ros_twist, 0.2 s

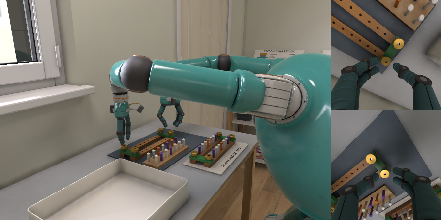R 540 -13 82, 0 -1 -100, -60 -80 0, 30, tips 0 -24 145, 12 23 147, -12 23 147. L 604 224 79, 0 1 -100, -50 87 1, 30, tips 0 24 146, 12 -23 147, -12 -23 147. Base. Camera -55 900 445, 54 -80 -27, -83 -56 -2

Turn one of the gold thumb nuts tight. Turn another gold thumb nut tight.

right_twist: {linear: {x: 0.000, y: 0.002, z: -0.008}, angular: {x: 0.00, y: 0.01, z: 0.05}}
right_gripper: {position: 0.030}
right_thumb: {thumb_x: 0.000, thumb_y: 0.000, thumb_z: 0.000}
right_index: {index_x: 0.000, index_y: 0.000, index_z: 0.000}
right_middle: {middle_x: 0.000, middle_y: 0.000, middle_z: 0.000}
left_twist: {linear: {x: -0.002, y: 0.000, z: -0.005}, angular: {x: 0.00, y: 0.00, z: 0.00}}
left_gripper: {position: 0.030}
left_thumb: {thumb_x: 0.000, thumb_y: 0.000, thumb_z: 0.000}
left_index: {index_x: 0.000, index_y: 0.000, index_z: 0.000}
left_middle: {middle_x: 0.000, middle_y: 0.000, middle_z: 0.000}
cmd_vel: {linear: {x: 0.000, y: 0.000}, angular: {z: 0.00}}
